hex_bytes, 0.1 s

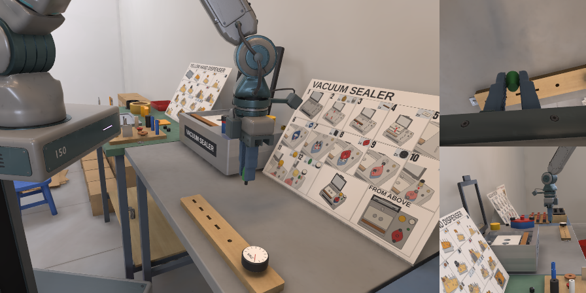R 63 235 534, 0 100 0, 31 0 -95, 16. Camera 337, 1 32 95, 100 -3 0

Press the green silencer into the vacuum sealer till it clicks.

8C26F27AE800800800FF8
